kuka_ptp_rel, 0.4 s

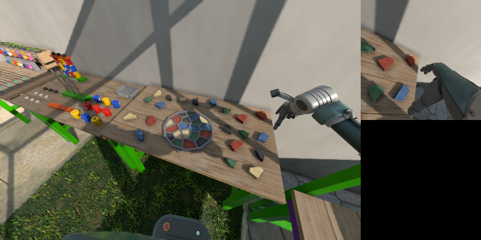R joints 61 67 -56 95 50 -75 54, 593 -401 162, 0 0 -100, 88 -47 0, 96, tips 15 -12 123, 24 105 124, 6 106 125, -10 40 66, -21 39 60. Torso joints 659. Base. Camera 131 7 599, 66 10 -74, 15 -99 0

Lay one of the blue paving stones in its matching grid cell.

PTP_REL {A1 0.22, A2 0.04, A3 -0.23, A4 0.14, A5 0.04, A6 -0.06, A7 0.15}
SET_torso({t1 -39.4})
